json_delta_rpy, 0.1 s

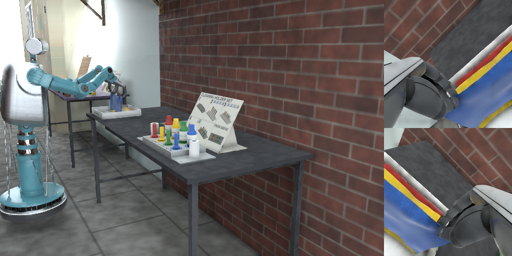R 690 -88 162, -1 0 -100, 100 0 -1, 1, tips 15 41 123, 20 57 125, 4 55 124. L 690 111 162, 0 0 -100, -100 0 0, 0, tips 17 -42 122, 22 -58 124, 5 -55 123. Base. Camera -190 -2764 532, 48 85 -22, 87 -49 0

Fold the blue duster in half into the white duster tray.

{"right": {"position": {"x": -2.8, "y": -0.3, "z": -5.8}, "grip": 0.00}, "left": {"position": {"x": -3.0, "y": 0.2, "z": -5.0}}}
